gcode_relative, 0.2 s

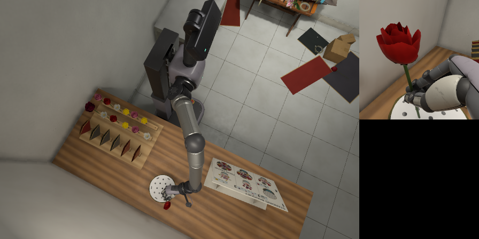R 233 -667 200, -8 -68 -73, -98 -8 19, 0, tips 12 33 105, 17 42 106, 3 45 105, -11 39 103. Base. Camera 223 -493 1427, -9 21 -97, 90 43 1

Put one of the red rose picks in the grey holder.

G91 G1 X-0.8 Y0.5 Z-2.9
